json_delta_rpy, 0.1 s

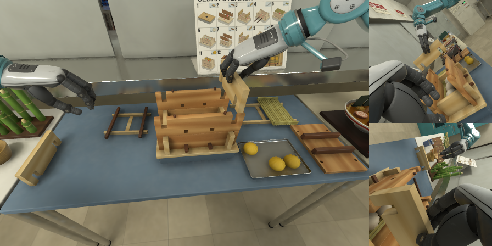R 550 -179 291, 50 6 -86, -3 100 5, 11, tips 15 33 124, 24 59 126, 7 60 126. L 502 212 255, 8 -40 -91, -18 89 -41, 23, tips 15 -28 124, 24 -66 125, 7 -66 125. Base. Head -5 45. Camera 178 -8 497, 71 -7 -70, -9 -100 0

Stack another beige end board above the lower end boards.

{"right": {"position": {"x": 0.2, "y": -1.4, "z": -2.4}, "grip": 0.00}}
